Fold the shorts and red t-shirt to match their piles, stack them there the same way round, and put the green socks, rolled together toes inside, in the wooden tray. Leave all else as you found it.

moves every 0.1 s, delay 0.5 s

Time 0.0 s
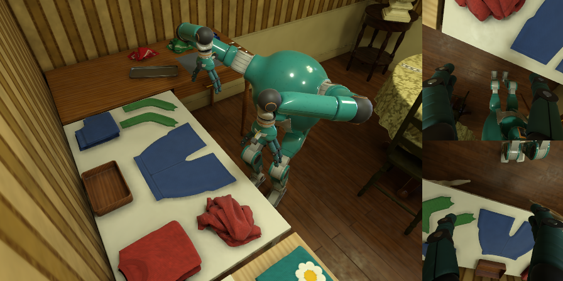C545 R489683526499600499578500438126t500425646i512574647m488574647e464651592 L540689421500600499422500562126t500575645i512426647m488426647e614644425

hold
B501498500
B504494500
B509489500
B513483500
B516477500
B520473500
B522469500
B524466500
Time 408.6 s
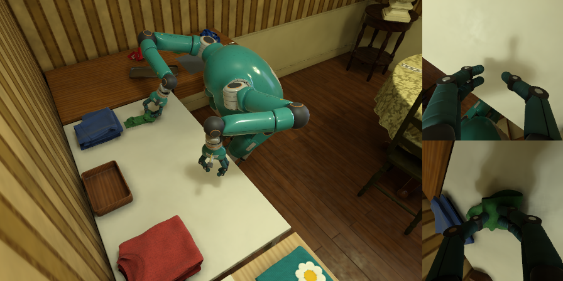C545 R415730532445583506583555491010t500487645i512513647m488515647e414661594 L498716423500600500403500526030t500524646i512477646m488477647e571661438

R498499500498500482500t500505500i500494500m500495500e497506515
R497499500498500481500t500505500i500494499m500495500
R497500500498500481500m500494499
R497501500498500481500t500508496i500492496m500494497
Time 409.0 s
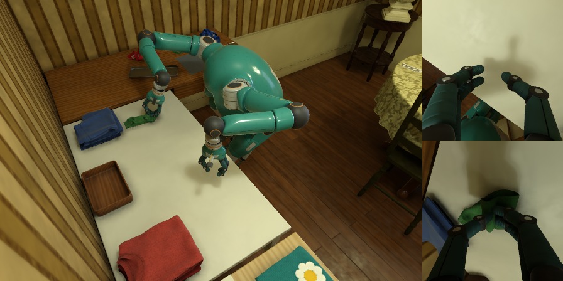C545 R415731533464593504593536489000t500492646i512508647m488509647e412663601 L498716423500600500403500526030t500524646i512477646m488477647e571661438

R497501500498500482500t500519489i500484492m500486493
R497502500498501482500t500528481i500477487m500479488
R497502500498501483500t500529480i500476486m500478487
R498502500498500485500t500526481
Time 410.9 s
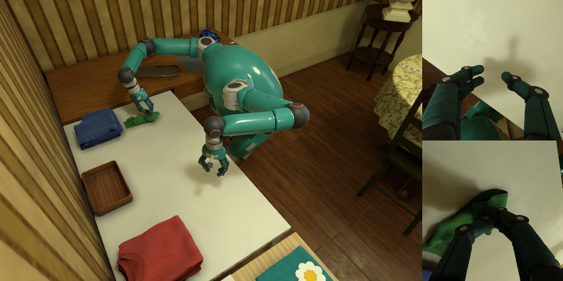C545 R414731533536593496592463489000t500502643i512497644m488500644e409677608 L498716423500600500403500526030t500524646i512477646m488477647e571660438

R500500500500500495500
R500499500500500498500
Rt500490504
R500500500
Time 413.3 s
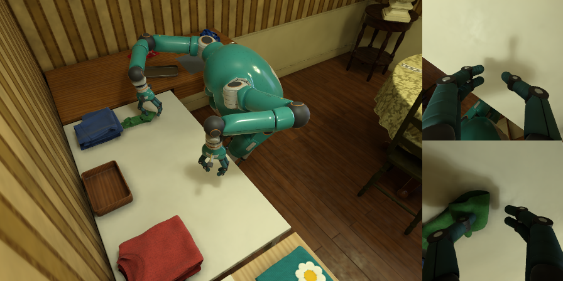C545 R420732532512599499599488488049t500463645i512529647m488529647e410670607 L498716423500600500403500526030t500524646i512477646m488477647e571661438

R501504500501500514500
R501503500501500509500
hold
hold
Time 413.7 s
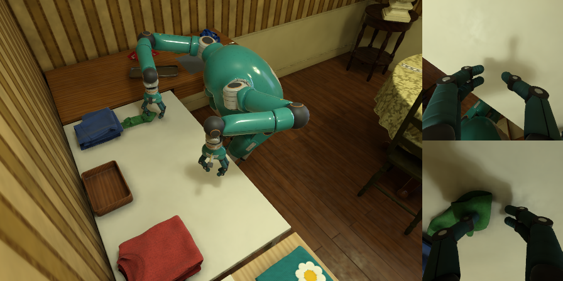C545 R421733532486599502598514489043t500469646i512529647m488529647e411665602 L498716423500600500403500526030t500524646i512477646m488477647e571661438

Rt500499500
hold
hold
R500502500
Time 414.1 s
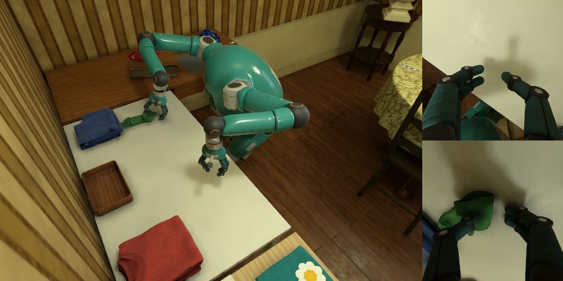C545 R421734532470595503595530489041t500471645i512529646m488529647e412664598 L498716423500600500403500526030t500524646i512477646m488477647e571661438

Rm500501500
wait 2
R498501501500500502500t500505500i500496500m500496500
R497502501500500504500
R497502501501500505500t500505500i500496500
R497502500501500505500t500505500i500496500m500496500
R497502500501500505500t500505500i500496500m500496500
R497502501501500506500t500505500i500496501
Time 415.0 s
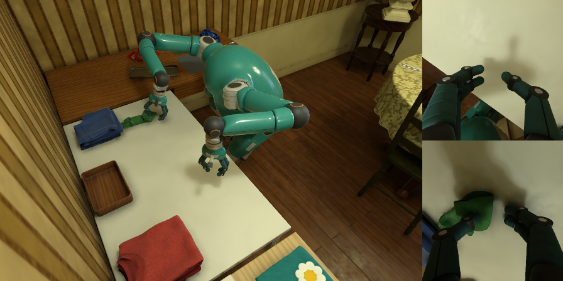C545 R421735532470595503595530489041t500470645i512529646m488528646e412664598 L498716423500600500403500526030t500524646i512477646m488477647e571661438

R497502501501500507500t500505500i500497501m500497501e503495492
R497502500501500507500t500505500i500497501m500497501
R497502500501500508500t500505500i500496501m500497501
R497502501501500509500t500505500i500496500m500496500
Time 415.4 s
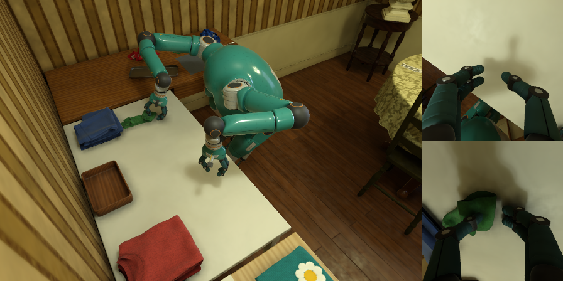C545 R419735532464593504592536489030t500476645i512523646m488523646e413663597 L498716423500600500403500526030t500524646i512477646m488477647e571661438

R497502501501499508500t500505500i500496500m500496500
R497502500501499507500t500505500i500495500m500496500
R497502500500500505500t500505500m500497501
R498502500500500503500t500505500i500496501m500497501
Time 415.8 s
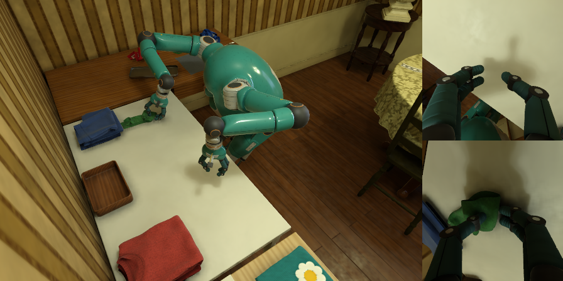C545 R418735532455589505588546489019t500482645i512518646m488518646e414662593 L498716423500600500403500526030t500524646i512477646m488477647e571661438

Rt500505500i500496500m500496501
Rt500505500i500495500m500496500
Rt500506500i500494500m500495500
Rt500507499m500494499
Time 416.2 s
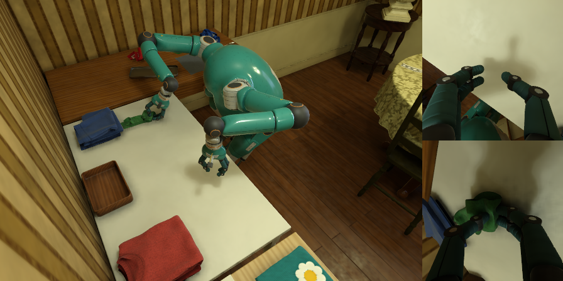C545 R417735532445583506583555491008t500487646i512512646m488513646e415661590 L498716423500600500403500526030t500524646i512477646m488477647e571661438

Rt500502499i500493499m500494500
Ri500492498m500493499
R500501501i500492498m500493499
R503499502500500498500t500512496i500493497m500494497
R508498504500500497500t500524488i500485492m500487492
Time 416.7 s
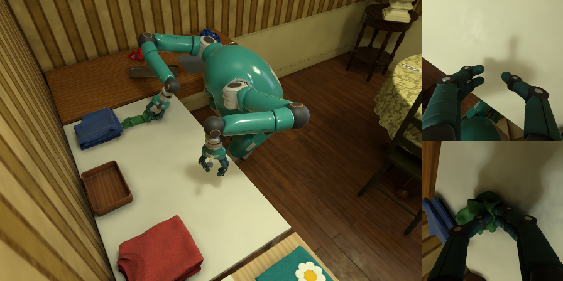C545 R416735532444582506582557491000t500491647i512508648m488508647e415661590 L498716423500600500403500526030t500524646i512477646m488477647e571661438

R513497506500500496500t500533480i500477486m500479487
R516497507500500496500t500534478i500475485m500476486
R517497507500500496500
R517498508500500496500t500532479
R517498508499500495500
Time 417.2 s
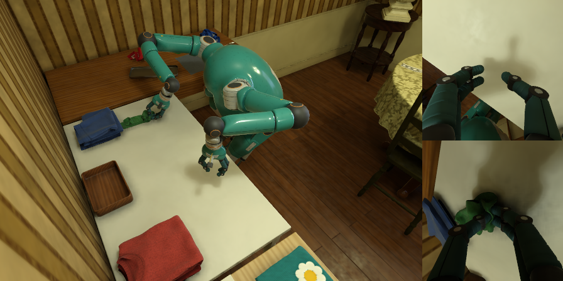C545 R418735533445584506583555491000t500491647i512506648m488505647e415661591 L498716423500600500403500526030t500524646i512477646m488477647e571661438

R517498508499500495500
R517499508500500496500
R517499508500499496500
R517499508500499497500e501497500
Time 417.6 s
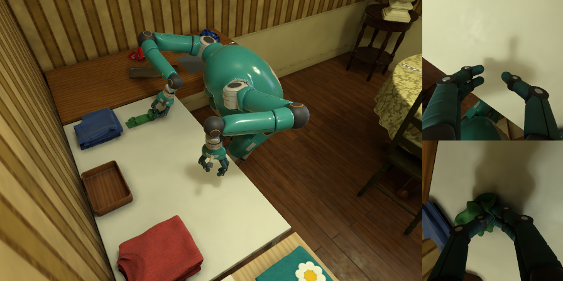C545 R425734536450587506586550491000t500492646i512505647m488505647e414660592 L498716423500600500403500526030t500524646i512477646m488477647e571661438

R516499508500500497500e501495500
R514499506500500497500
R510499504
R505500503500500499500
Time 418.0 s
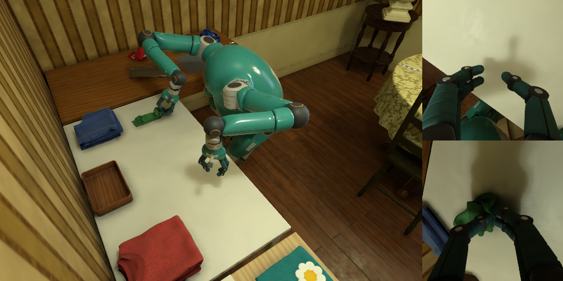C545 R433734540456590504589544491000t500492646i512505647m488505647e414660594 L498716423500600500403500526030t500524646i512477646m488477647e571661438

hold
hold
hold
hold
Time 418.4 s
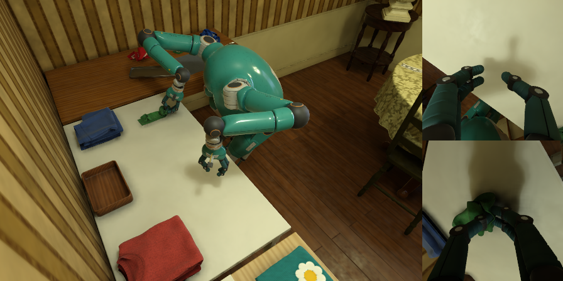C545 R439733542459591504591541491000t500492646i512505647m488505647e414659593 L498716423500600500403500526030t500524646i512477646m488477647e571660438

hold
R500500499
R500499499
hold
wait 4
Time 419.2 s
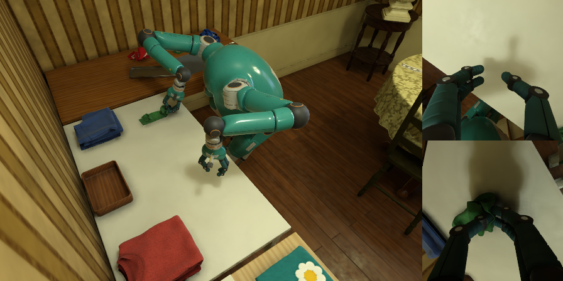C545 R439733543460591504591541491000t500492646i512505647m488505647e414659593 L498716423500600500403500526030t500524646i512477646m488477647e571660438

R499499500500499497500
R498497500500497493500
R496494500499496489500
R495493499499496487500
R494494498499495487500
R494494498500494487500
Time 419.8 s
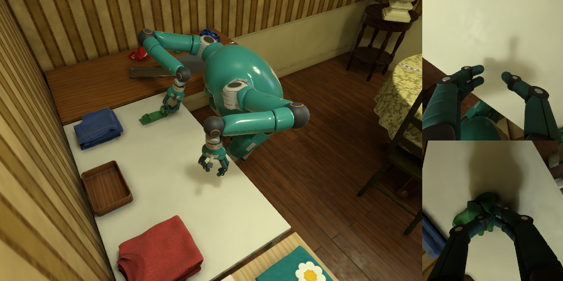C545 R439733542461592504592539492000t500492646i512505647m488505647e414659594 L498716423500600500403500526030t500524646i512477646m488477647e571660438

R493494498500494488500
R492495498500494488500
R491495498500493487500
R490496498501493487500
